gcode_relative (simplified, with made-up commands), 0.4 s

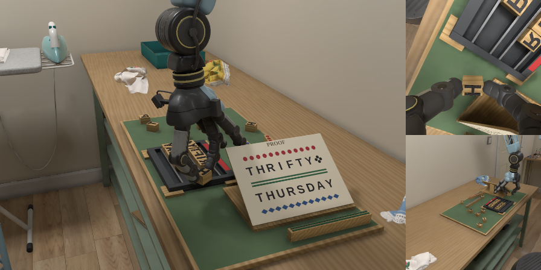R 452 89 83, 13 -5 -99, 63 78 4, 26, tips 0 -27 176, 30 113 166, 0 23 178, -30 110 168. Camera 452 -630 484, 0 91 -41, 100 0 1

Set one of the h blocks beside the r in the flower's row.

G91 G1 X12.1 Y63.2 Z-1.9 A0.1 B-0.1 C-22.8 S10.7
M100 (ring) 0.0 -3.6 2.6
